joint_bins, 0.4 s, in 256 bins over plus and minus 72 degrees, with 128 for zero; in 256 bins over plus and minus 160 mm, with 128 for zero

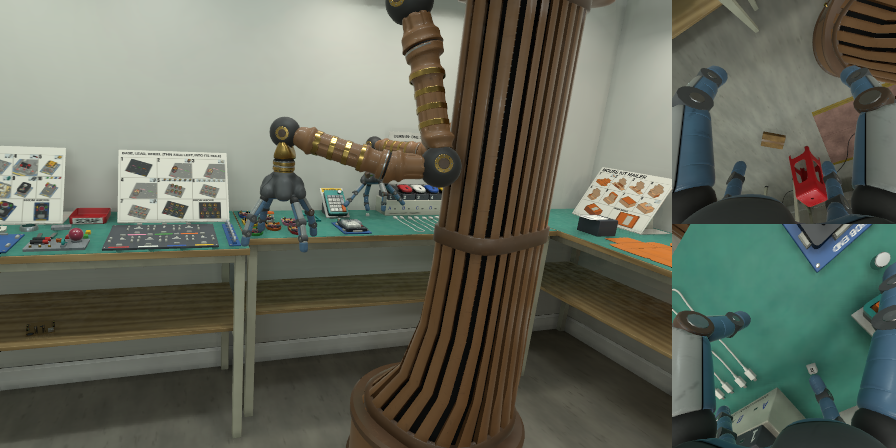R joints 12 22 -16 68 10 -101 18, 641 -244 835, -21 6 -98, 94 -26 -22, 130, tips 0 -75 179, 146 0 157, 0 75 179, -146 0 157. L joints 11 -25 41 124 17 -104 45, 199 538 915, 0 0 -100, 0 -100 0, 195, tips 0 110 179, 110 0 179, 0 -110 179, -110 0 179. Torso joints 580. Base. Camera -855 1211 1276, 75 -62 -25, -62 -78 7

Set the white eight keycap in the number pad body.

128 128 128 125 128 132 128 170 128 128 128 128 128 128 128 128 128 128 128 128 128 128 128 128 128 128 128 255 128 128 128 128 128 128 128 128 128 128 128 128 128 128 128 128
